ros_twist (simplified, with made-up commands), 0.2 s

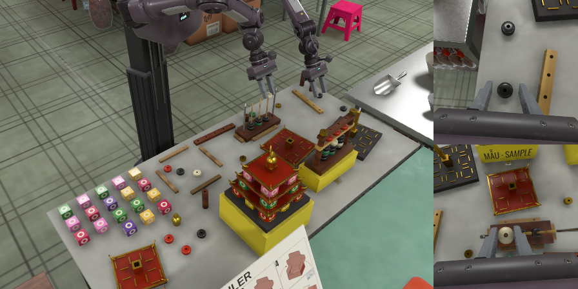R 498 -9 975, 47 -18 -87, -35 -94 0, 28. L 624 290 846, 47 -18 -87, -35 -94 0, 46. Base. Camera 933 -1152 1812, -37 64 -67, 86 50 0

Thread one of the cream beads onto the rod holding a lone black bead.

right_twist: {linear: {x: 0.002, y: 0.002, z: -0.121}, angular: {x: 0.00, y: 0.00, z: 0.00}}
right_gripper: {position: 0.000}
left_twist: {linear: {x: -0.001, y: 0.001, z: -0.037}, angular: {x: 0.00, y: 0.00, z: 0.00}}
left_gripper: {position: 0.046}
cmd_vel: {linear: {x: 0.000, y: 0.000}, angular: {z: 0.00}}
